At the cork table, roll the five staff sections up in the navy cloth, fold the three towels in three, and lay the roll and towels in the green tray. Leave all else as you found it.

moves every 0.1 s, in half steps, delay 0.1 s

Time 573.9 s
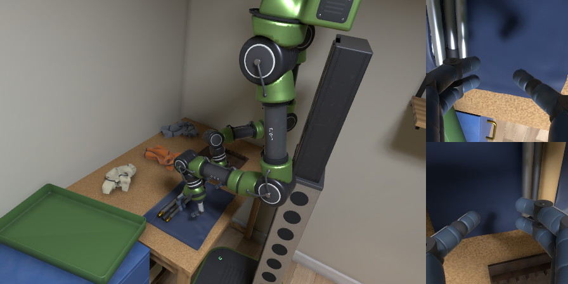C531 R525712504484598510415482550037t500473645i512528646m488528646e596636539 L500712458485598509585518450035t500526645i512474646m488474646e562633414

R572544459491500489500t500503500i500498500m500498500 L572546459493500487500t500496500i500503500m500503500
R559546466491500489500t500508498i500494499m500494499 L561548464494500489500t500501501i500500501m500500501
R544540476493500490500t500501500i500499500m500499500 L542540474494500492500
R528530483496500493500t500497501 L528530483
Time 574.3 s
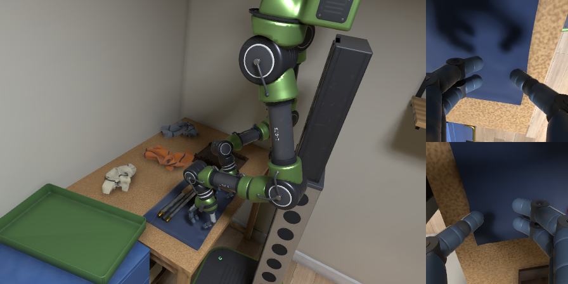C531 R539720495492600505414490551026t500479644i512523646m488523646e598635543 L514720449492600505586509449030t500523645i512476647m488476647e568630409

R514518491 L514516491
R506508497m500501501 Lt500501500
hold
hold
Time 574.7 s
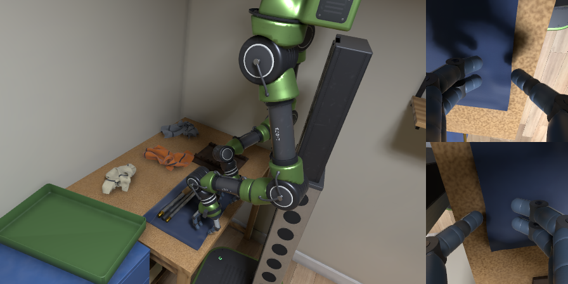C531 R542723494494600504414493551032t500475645i512524646m488524646e597635544 L517723448494600504586507449032t500525645i512476647m488476647e568630409

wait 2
R500500500 L499500501
hold
L499500501
hold
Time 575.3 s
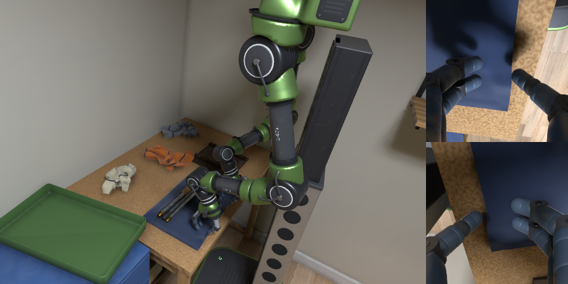C531 R542723494494600504414493551032t500475645i512524646m488524647e598635543 L516723448494600504586507449032t500525645i512476647m488476647e568630409

R500500500
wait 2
R497492503501500501500t500502499m500498499 L496492504501500501500t500498499i500503499m500503499
R493482504501500504500t500506499i500497500m500495499 L487482507503500503500t500495499i500505499m500505499
R483468511504500507500t500502500i500500501m500498500 L475468514504500507500t500499501i500501500m500501500
R470458519506500511500t500505499i500496499m500496499 L461458523506500511500t500501501
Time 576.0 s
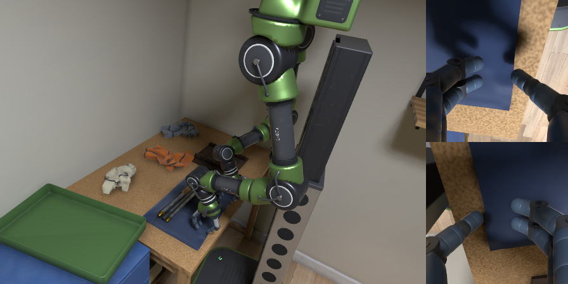C531 R541722494493600504414491551027t500478645i512523646m488522646e598635544 L515722449493600505586509449027t500522645i512479646m488479646e568630409

R449456529507500513500t500497501i500500501m500502501 L442456536507500513500
R432460540506500511500 L427460546506500511500
R415466548507500510500i500501501 L415466551506500508500
R407474554506500508500m500501500 L407474554506500508500
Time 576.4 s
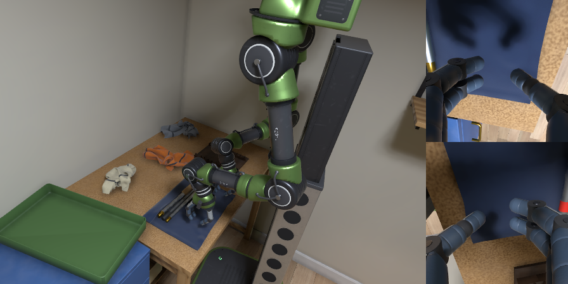C531 R534715498487599507415485550028t500477645i512522647m488522647e599635543 L507715454487599508585515449029t500524646i512478647m488478647e566631411

R403484558 L406484556504500507500
R403492558 L404492557504500507500
R404498557 L404498557503500506500
R404502557501500499500 L406502556
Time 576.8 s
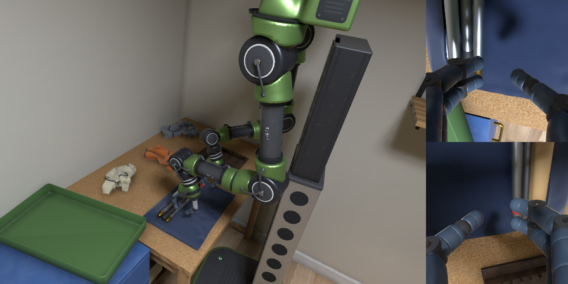C531 R517712508483598509415481550030t500476646i512523647m488523647e592637536 L491712463483598511584520450030t500524646i512478647m488477647e555635419

R406504556499500496500 L408504556
R410508554497500492500 L411508553500500500500
R420520550493500487500 L418520548497500494500
R431530541491500483500 L431528541494500489500
